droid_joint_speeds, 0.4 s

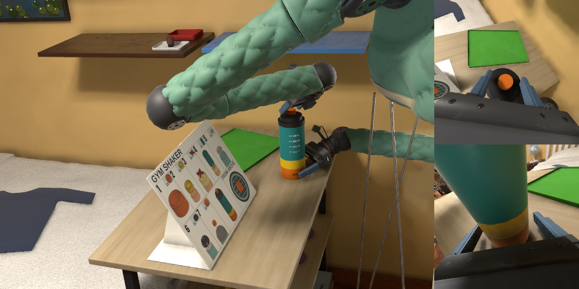R joints -4 6 -22 90 78 -61 93, 550 103 26, 11 95 -29, 99 -11 0, 110. L joints 46 44 -92 134 -2 -92 -86, 549 106 249, 73 5 -68, 6 -100 0, 60. Torso joints 946. Base. Camera -829 1044 889, 82 -39 -41, -46 -88 -9

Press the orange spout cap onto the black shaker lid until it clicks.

[-0.02, 0.05, 0.03, 0.05, 0.04, -0.03, 0.00, 0.00, -0.03, -0.05, -0.01, 0.18, -0.03, -0.23, 0.00, 0.46, 0.000, 0.000, 0.000, 0.000]
